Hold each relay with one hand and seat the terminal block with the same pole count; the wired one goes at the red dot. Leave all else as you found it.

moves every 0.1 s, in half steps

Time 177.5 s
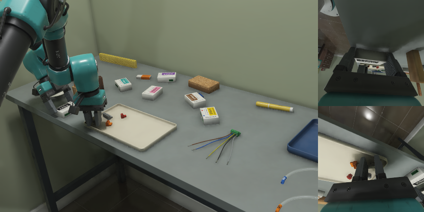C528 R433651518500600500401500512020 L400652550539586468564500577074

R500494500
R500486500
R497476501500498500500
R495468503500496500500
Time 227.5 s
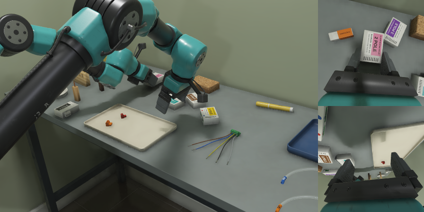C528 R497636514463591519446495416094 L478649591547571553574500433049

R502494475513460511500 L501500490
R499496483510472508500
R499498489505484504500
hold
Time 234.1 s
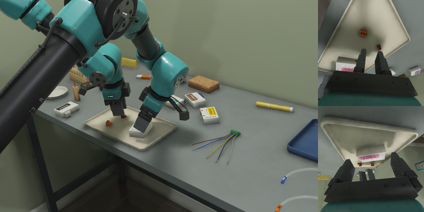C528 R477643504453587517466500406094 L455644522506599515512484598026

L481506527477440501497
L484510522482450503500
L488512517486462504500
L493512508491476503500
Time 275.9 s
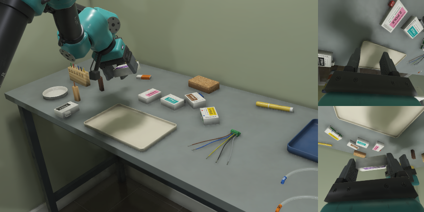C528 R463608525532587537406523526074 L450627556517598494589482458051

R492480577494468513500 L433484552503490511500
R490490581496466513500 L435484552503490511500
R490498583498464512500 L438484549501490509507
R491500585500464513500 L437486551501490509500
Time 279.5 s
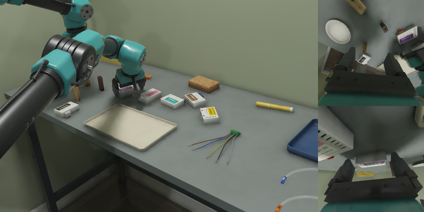C528 R456649576476586545411500454094 L416619583500600500597500475074

R515462486496504501500 L510502495503500499500
R528464473495508503495 L523504488505500497500
R546476456491514503500 L542508476509500499500
R561482442488518505492 L560512465513500498500
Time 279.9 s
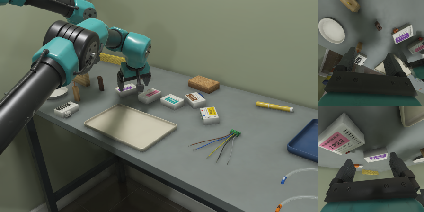C528 R464642569478588542408496461086 L423620579501600505597500475074

R570492432485522506500 L576516455516500497500
R577494426485524506496 L586516450518500495500
R580496423484524505500 L591518447519500494500
R582496424484524505497 L589518447519500494500
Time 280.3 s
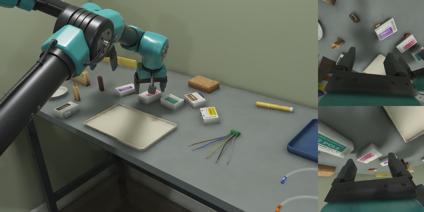C528 R481640553482592535403489479079 L441624568504598518597500475074

R580496423484526503500 L591518447519500494500
R579496425484526503496 L591516447521500494500
R579496427486524504500 L588518449521500494500
R579496425487524502497 L591518447518500495500
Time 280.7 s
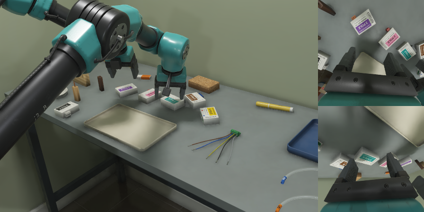C528 R496640538485594529401485497075 L458627558508595531597500475074

R580494423485526501500 L591518447518500495500
R580496423485526501496 L591518447519500494500
R577496426487526500500 L588516449519500494500
R579496425487526500496 L589516447519502494500
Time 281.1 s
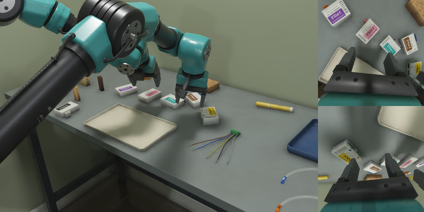C528 R516638520489597521403485521064 L481631546511588546597500475074

R580496423485526499500 L589516447519502494500
R580496423485528499497 L590518449521500494500
R579496425488528498500 L591518447520500496500
R579496425488526498496 L589516447518500495500
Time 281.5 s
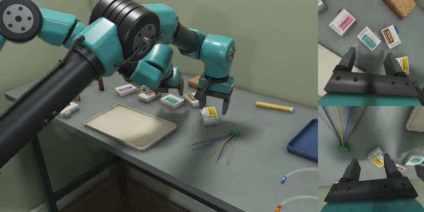C528 R533638503493599513410488541057 L500635534514580558597501475074

R580494423488526498500 L589516447519500494500
R579496425489526496497 L588516449521500494500
R580496423489528496500 L589518447521500494500
R577496424489528496497 L584518449518500495500
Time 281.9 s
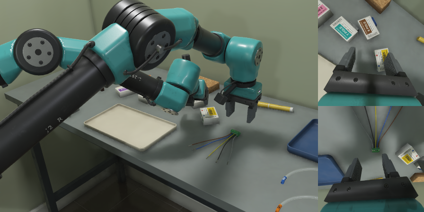C528 R550637486497600506420494560051 L519638523517570569597500475074

R570496434489524496500 L567520461514500496500
R558498445491520495500 L552520471512502495500
R543498459495514496500 L533518481
R526498473496508499500 L516512490504500499500
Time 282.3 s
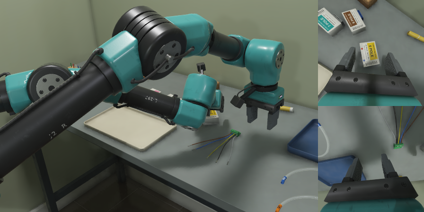C528 R561636476500600501428499569051 L529642517519565573597500475074

R512498489498504499500 L505508497
R505500497
hold
R500500500
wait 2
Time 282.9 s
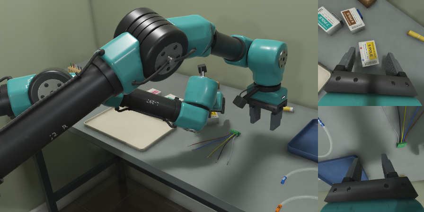C528 R563636475500600500429500571051 L529643517519564574597500475074

hold
L501504503
L503508505
L503518505
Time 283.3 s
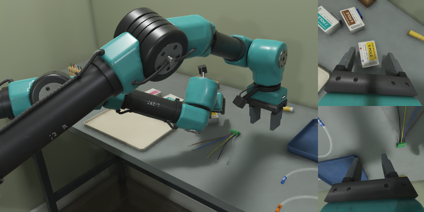C528 R563636475500600500429500571051 L530644518519564574597500475074

L503524505
L501530503
L499526502
L500520500
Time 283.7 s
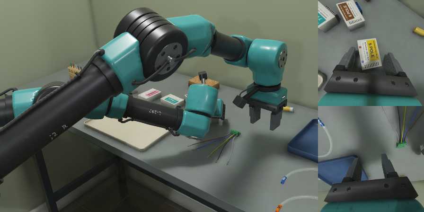C528 R563636475500600500429500571051 L530650518519565574597500475074

L502512501
hold
L500502500500500500460
L500500500500500500460
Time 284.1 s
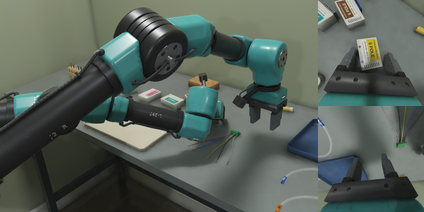C528 R563636475500600500429500571051 L530651518519565574597500475066

L500502500500500500460
L501500498500500500460
L500500500500500500490
L500500500500500500490
L500500500500500500490
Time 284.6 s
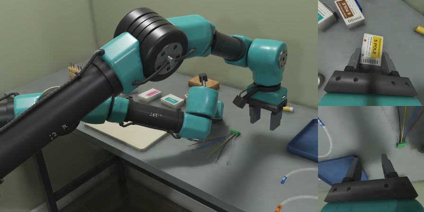C528 R563636475500600500429500571051 L530651518519565574597500475050

L500500500500500500490
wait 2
L500498500
L500492500
L500484500
L498470499
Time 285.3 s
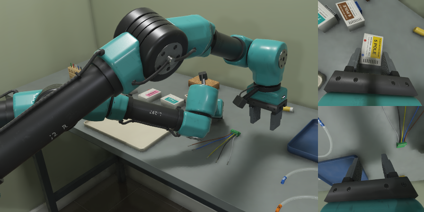C528 R563636475500600500429500571051 L530650518519565574597500475050

L496460499500498500500
L489460496496490499500
L479468493490482499500
L465478491484474497500
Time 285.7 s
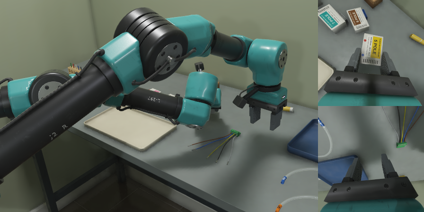C528 R563636475500600500429500571051 L527641517513568572599498485050

L452490486482464498500
L444496484482458498500
L442502483484454499500
L440502483485452501500
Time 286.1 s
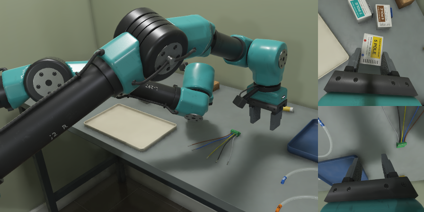C528 R563636475500600500429500571051 L515641514492577564599496517050

L439502482488450505500
L439500482492450504500
L440502483494450504500
L440500483498448508500
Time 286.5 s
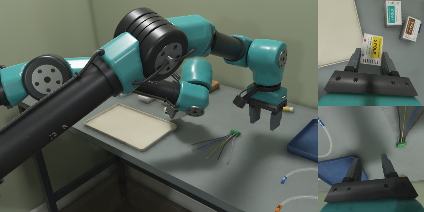C528 R563636475500600500429500571051 L502641510469580552586500552050

L439502482501448511500
L439502482505450510500
L439500482507450511500
L440498483510452514500
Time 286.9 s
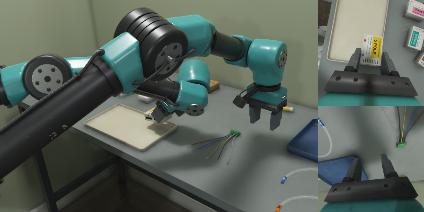C528 R563636475500600500429500571051 L490641507448576540564503577050

L444502484511456516500
L452510486512462514500
L459518489511470512500
L473528491508480509500
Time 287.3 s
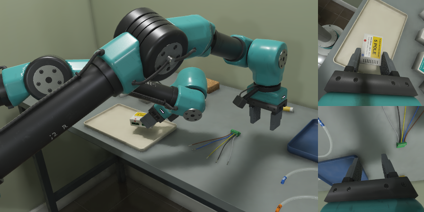C528 R563636475500600500429500571051 L480642504431566530540501592050

L487534496503490505500
L494534498501496503500
L498526499
L502518501
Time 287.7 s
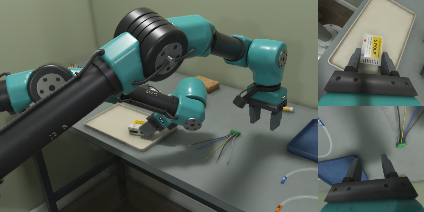C528 R563636475500600500429500571051 L478649503428564527536500593050

L502508501
hold
hold
hold
L500502500500500500524
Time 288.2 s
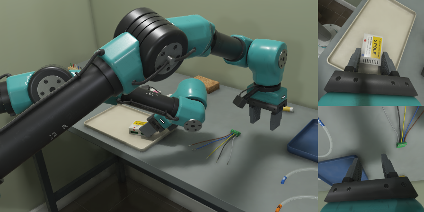C528 R563636475500600500429500571051 L478650503428564527536500593050

hold
hold
hold
hold
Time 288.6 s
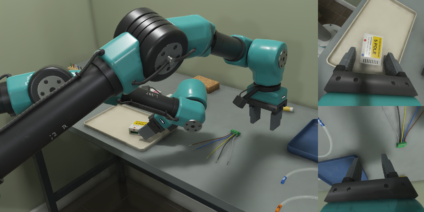C528 R563636475500600500429500571051 L478650503428564527536500593074

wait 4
L500492500
L500482500
L500466500
L500452500498500499500
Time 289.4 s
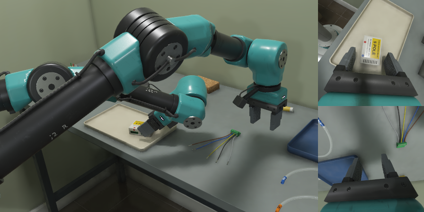C528 R563636475500600500429500571051 L478648503428564527536500593074

L500450500490504499500
L499456502480508498503
L498474506466516495500
L496490507453524491503
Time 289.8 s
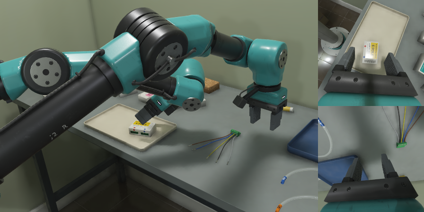C528 R563636475500600500429500571051 L478637504432570522542513590077

L496504507445530488500
R497500501 L498508506440534485503
R492504506 L498510506439538482500
R483510513 L498510508440540478503
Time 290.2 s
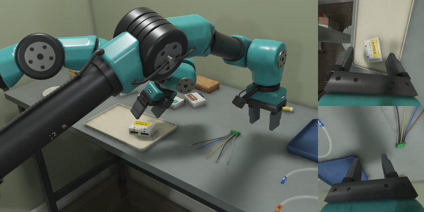C528 R562636475500600500429500571051 L477639505442581506562539568083

R467518525 L498510508443540475500
R453524535 L498510508445540474500
R441530544 L498508508447542470500
R436536547 L498508506448544466505
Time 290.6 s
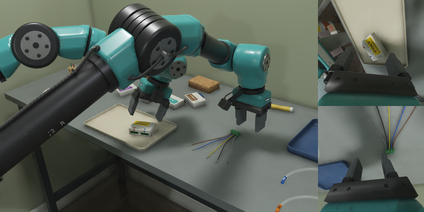C528 R553641482500600500429500571051 L477641506459589482588544520086

R445534541 L498506508451544463500
R458530531 L498508508454542462500
R475524519 L498506506459540464500
R489518509 L498504506467534466503
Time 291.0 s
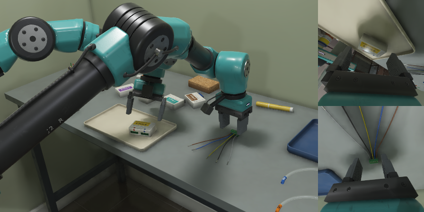C528 R543647489500600500429500571051 L476643508473589464596521482091

L499504504477524474500
L499502504485516482500
R500500500 L500502500492508491500
hold
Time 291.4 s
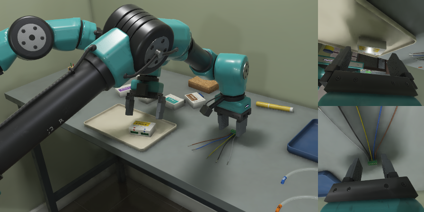C528 R543649490500600500429500571051 L476643508482587453593500464094

L500500500
hold
hold
R500504500 L500504500
R499510502 L500510500
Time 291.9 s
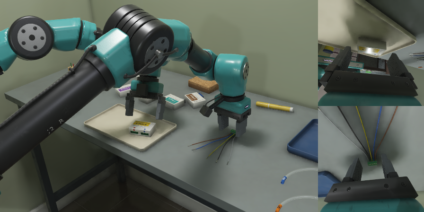C528 R543649490500600500429500571051 L476644508482587453593500464094

R499520502 L500518500
R499524502 L500524500
R500522500 L502526501500502500500
R500514500 L502526501
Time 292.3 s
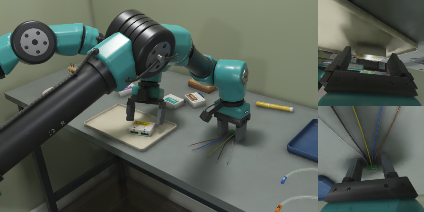C528 R543654490500600500429500571051 L476649508482587454593500463094

L500520500
R502502501500500500460 L498514499
R502500501500500500460 L500506500
R500500500500500500460
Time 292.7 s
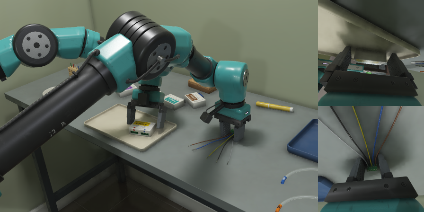C528 R543655490500600500429500571038 L476652508482587453593500463094

R498500499500500500462
hold
R500500500
L500500500500500500460
L500500500500500500460
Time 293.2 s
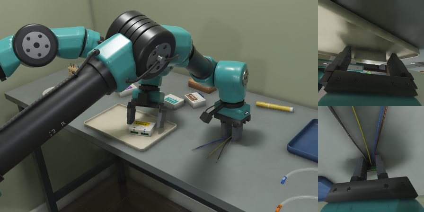C528 R543655490500600500429500571025 L476651508482587454593500463094

L500500500500500500460
L500500500500500500460
L500500500500500500460
L500500500500500500490
L500500500500500500490
L500500500500500500490
hold
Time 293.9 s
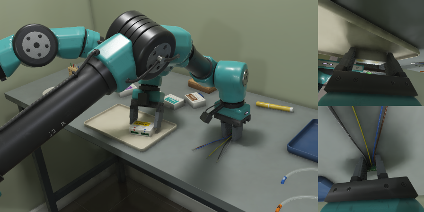C528 R543655490500600500429500571025 L476651508482587454593500463074

R500494500
R500486500
R500472500 L500494500
R500462500 L500486500
